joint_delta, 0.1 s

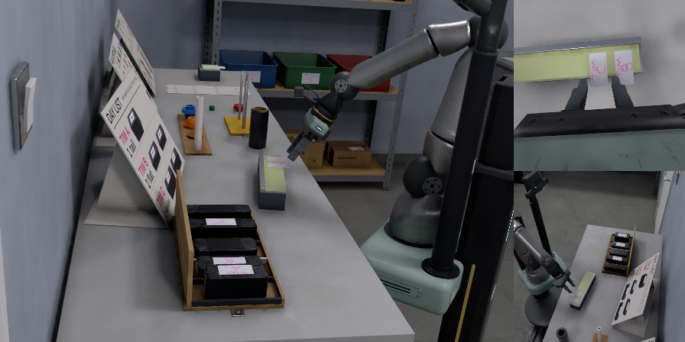R joints -33 -18 -22 142 9 26 -28, 380 88 889, 44 27 -85, 52 -86 0, 38. Torso joints 332. Base. Camera -316 1559 1472, 44 -82 -37, -86 -50 8

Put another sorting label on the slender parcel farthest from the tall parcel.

R493513495500508488496500 B500500500
